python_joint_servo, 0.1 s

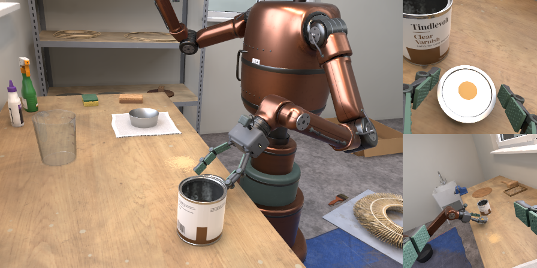R joints 49 46 -5 107 -68 69 -23, 489 -72 1372, 13 97 -18, 99 -15 -8, 138. L joints -4 37 25 107 -142 63 2, 557 530 933, 75 16 -64, 20 -98 0, 102. Torso joints 457. Camera 855 1224 1391, -33 -86 -40, -94 33 6
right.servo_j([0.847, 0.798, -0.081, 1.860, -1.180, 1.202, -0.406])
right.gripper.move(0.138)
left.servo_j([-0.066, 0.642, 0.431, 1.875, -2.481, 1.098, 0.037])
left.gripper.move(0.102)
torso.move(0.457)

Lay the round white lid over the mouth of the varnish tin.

left.servo_j([-0.010, 0.702, 0.482, 1.946, -2.471, 1.247, 0.122])
left.gripper.move(0.090)
